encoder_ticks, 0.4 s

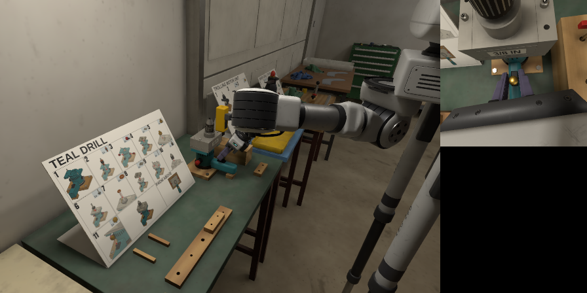R joints -52 101 110 132 133 73 -103, 708 -37 84, 57 11 -82, 19 -98 0, 22. Torso joints 669. Base. Camera 302 756 593, 41 -78 -47, -87 -49 5
1461,3192,3301,3550,3559,2877,870,22,669,0,0,2048

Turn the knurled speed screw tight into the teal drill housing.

1448,3192,3302,3578,3567,2884,860,20,669,0,0,2048
